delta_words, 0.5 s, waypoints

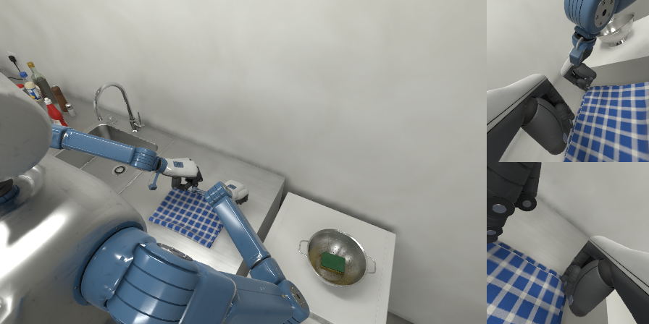R -28 1065 746, 1 100 3, 44 -3 90, 0, tips 30 62 114, 25 68 177, 9 62 106, -14 57 94, -31 55 85. L -195 983 767, 17 98 5, -93 17 -32, 0, tips 30 -62 114, 24 -68 177, 9 -62 105, -15 -58 94, -31 -55 85. Camera 1149, 2 72 69, 100 -3 0

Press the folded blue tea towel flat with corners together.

R right 4 down 8 near 2 tipaway 0t500501500i499499500m500500501r500500500l500500500 L right 0 open 1t500500500i500500500m500500500r500500500l500500500
